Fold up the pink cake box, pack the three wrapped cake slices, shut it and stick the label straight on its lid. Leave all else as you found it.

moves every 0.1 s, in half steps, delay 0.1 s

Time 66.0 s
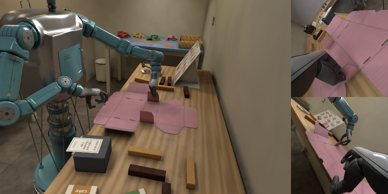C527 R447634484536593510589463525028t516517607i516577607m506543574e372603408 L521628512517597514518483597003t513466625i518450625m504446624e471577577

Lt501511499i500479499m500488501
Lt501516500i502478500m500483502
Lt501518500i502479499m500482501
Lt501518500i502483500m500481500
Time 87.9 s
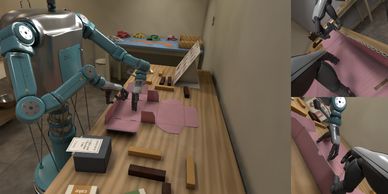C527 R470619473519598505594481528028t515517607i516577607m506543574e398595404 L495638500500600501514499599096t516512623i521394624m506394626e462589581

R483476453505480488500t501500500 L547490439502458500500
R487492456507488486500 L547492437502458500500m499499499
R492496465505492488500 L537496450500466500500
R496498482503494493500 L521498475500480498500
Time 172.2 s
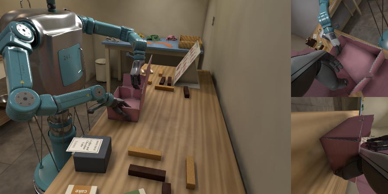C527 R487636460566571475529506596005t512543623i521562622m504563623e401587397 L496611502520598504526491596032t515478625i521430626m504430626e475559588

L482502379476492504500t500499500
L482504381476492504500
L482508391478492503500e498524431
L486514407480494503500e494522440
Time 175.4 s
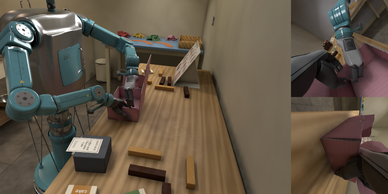C527 R487636460566571475529506596004t511544623i521563623m504564623e401587397 L490619468517597480511518598034t515477625i521428625m504429626e473572570

R501514498 L500466525i501490501
Ri500487495 L493446549i500494500
L492444580i499500500e504464579
Rm500492497 L494448598e496462597
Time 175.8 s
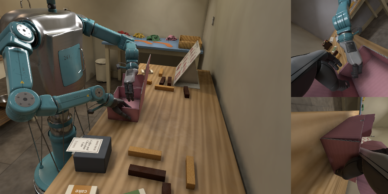C527 R487636460566571476529506596004t511545623i521563623m504564623e401587397 L489610478518597483511515598050t515485625i521419626m504421626e474566581

L506458612498502500500
L520466621494506499500
L530472625493508497500
L533474624493508497500
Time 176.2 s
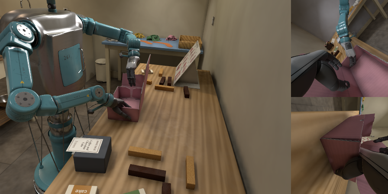C527 R487636460566571476529506596004t512545623i521563623m504564623e401587397 L492602503519596479514519597049t515485625i521420626m504421626e468561604

L533476624491508498500
L534478626491508498500
L534490628485508499500
L532504628480508503500
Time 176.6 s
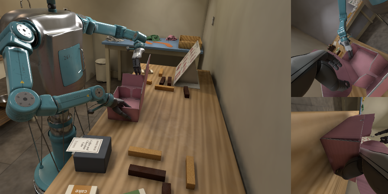C527 R487636460566571476529506596004t512545623i521563623m504564623e401587397 L498597529519594470520526594049t515485625i521421626m504421626e455559623

L530526626470508505500e442504549
L526546617464510504500
L520568586470508503500
L511584547478506503500
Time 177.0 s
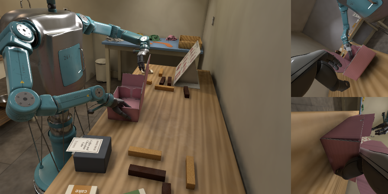C527 R487636460566571476529506596004t512545623i521563623m504565623e401587397 L503605553514585449525547585049t515485625i521421626m504421626e445562630

L504582509
L502566489
R501512496 L499538488
L499514494500500500500
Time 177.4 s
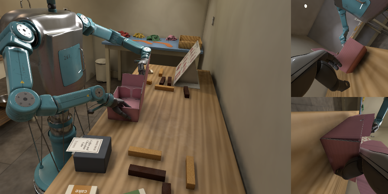C527 R487636460566571476529506596004t512545623i521563623m504565623e401587397 L504619553512582445526551582049t515485625i521421626m504421626e446570626

L500502498
hold
hold
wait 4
L491504478502498500500
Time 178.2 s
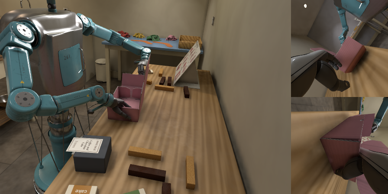C527 R487636460566571476528506596004t512545623i521563623m504565623e401587397 L503619553512582444526552582049t515485625i521421626m504421626e446570626

L484508457502496500500
L484498442e505498497
L489484437502498500500
L493478434503498497500
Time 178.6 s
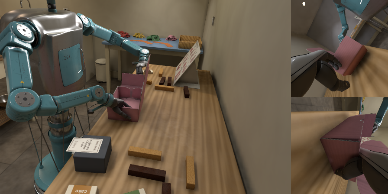C527 R487636460566571476529506596004t512545623i521563623m504565623e401587397 L501619543513583445524551583049t515485625i521421626m504421626e447570625

L492482432505498495500
L490488431506498492500
L489496429508498490500
L490508432512496483500
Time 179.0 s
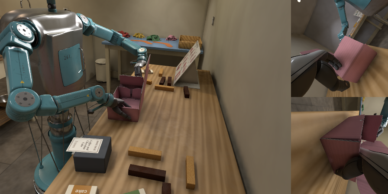C527 R487636460566571475529506596004t512545623i521563623m504565623e401587397 L499615529518584449525546585049t515485625i521421626m504421626e451570622

L490520439517492475500i501500500e528484481
L490524457518492473500i501501499
L492524475516492474500
L495516489508494484500
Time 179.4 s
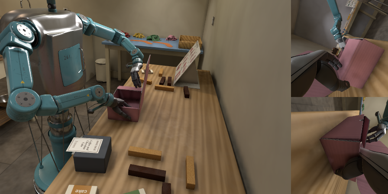C527 R487636460566571475529507595004t512545623i521563623m504565623e401587398 L497619519535585461527531591048t515485625i521423625m504421626e456566619

L499508496503498493500i500498500
hold
hold
L499510496507496494500t500497500i500502501m500503500
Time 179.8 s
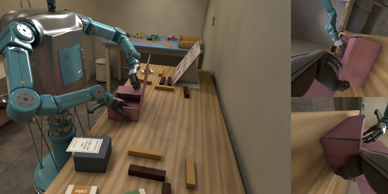C527 R487636460566571475529507595004t512545623i521563623m504565623e401587398 L497620518541584463527528592049t515485625i521421625m504421626e456565619

L494518493513494485500t500495500i500504501m500506500
L491522490514492480500t500495500e494524493
L494524491515490478500t500495500i501500500m500506500e480554492
L497524495515488478500t500495500m500506500e475562491
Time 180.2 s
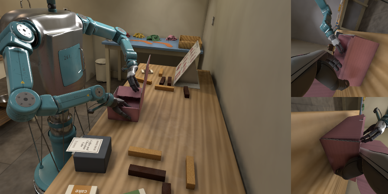C527 R487636460566571475529507595004t512545623i521563623m504565623e401587398 L495623517551581471526518595041t515481625i521424626m504426626e455570618

L497524495515486476500m500506500e475560490
L497522497513484476500t500495500m500506500
L498520499511486479500t500495500m500506500
L498520500513488485500t500499500i500501500m500501500
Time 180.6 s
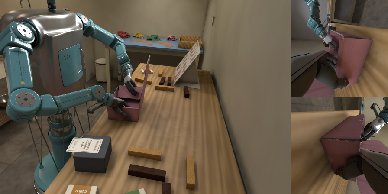C527 R487636460566571475529507595004t512545623i521563623m504565623e401587398 L495627516566574484518505598034t515477625i521422625m504433626e450581615

L501520504512488489500t500493498i499506499m501502498
L501518506511490493500t500495498i499505499
L502518508509492496500m501502499
L502516508506492499500t500496499i500503500m500504500
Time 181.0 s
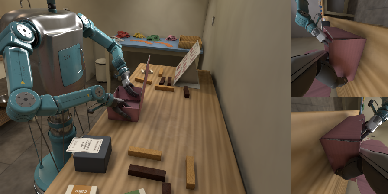C527 R487636460566571475529507595004t512545623i521563623m504565623e401587398 L495630517572569495510497599026t515471623i521426625m504433625e448586612

L502516510504494501500t500497500i500503500
L505514511504496501500t500496499i500504500
L505514511506496501500t500496499m500506498
L504514509t500496499i500504499
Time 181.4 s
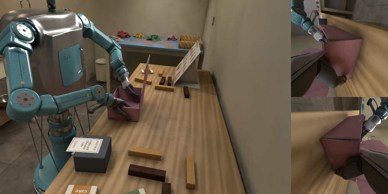C527 R487636460566571475529507595004t511545623i521563623m504565623e401587398 L494632518572569499507494600021t516467623i520428625m504433626e448587612

L506512507t500496499i500504499m501506498
L506512507t501496499i500504499
Lt501496499i500504500m501506499
Lt501496499
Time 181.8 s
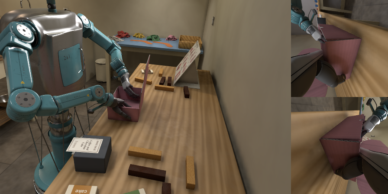C527 R487636460566571475529507595004t511545623i521563623m504565623e401587398 L495633518573569500506494600016t516464622i520430624m504434625e448587612

L503510505t501493498i500507499m500509498
Lt501492498i500507499m500509498
Lt501491497i500508498m500510498
Lt502490497i500508498
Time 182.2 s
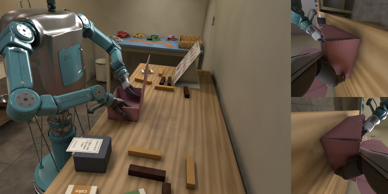C527 R487636460566571475529507595004t511545623i521563623m504565623e401587398 L495633518573569500506493600013t515463622i520433624m503436625e448588612

Rt509532481i499486495m501490496 Lt502489496
Lt502488496i500508498m501509497
Lt502487495m501510497
Lt503485494i500510497m501511496
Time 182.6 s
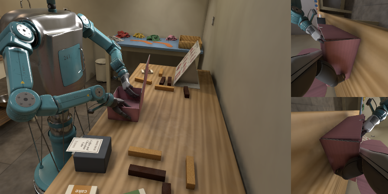C527 R487636460566571475529507595004t512545623i521563623m505565623e401587398 L495633518573569500506493600011t515462622i520434624m503437625e448588612

Lt503484494m501512496
Lt503484494i500510497
Lt503483493i500511497m501512496
Lt503482493
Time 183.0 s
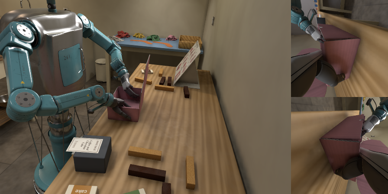C527 R487636460566571475529507595004t512545623i521563623m505565623e401587398 L495633519573569500506493600009t515461622i521435624m504437625e448587612

Lt504481492i500511496m501513495
L503508503
Lt504479491i500513496m501515495
Lt504478490i499514496
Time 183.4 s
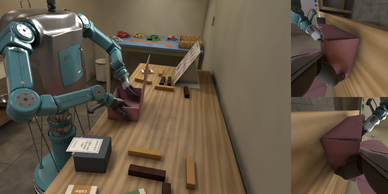C527 R487636460566571475529507595004t512545623i521563623m505565623e401587398 L495633519573569500506493600008t515460622i521436624m504438625e448587612

Lt504477489i499514495m500515494
Lt505476488i499514495m500515493
hold
L502510501t505478490i500512496m501514494
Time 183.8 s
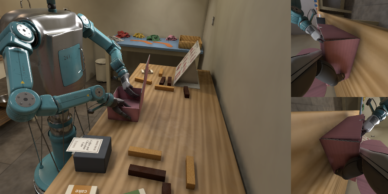C527 R487636460566571475529507595004t512545623i521563623m505565623e401587398 L495633519573569500506493600006t515460621i521438624m504439625e447587612

L502514501t504484493i500508497m501512495
L502518500t504487495i500505498m501511496
L501520498t504490497i500503499m500510497
L501524498500498502500t504492498i500502500m500509497
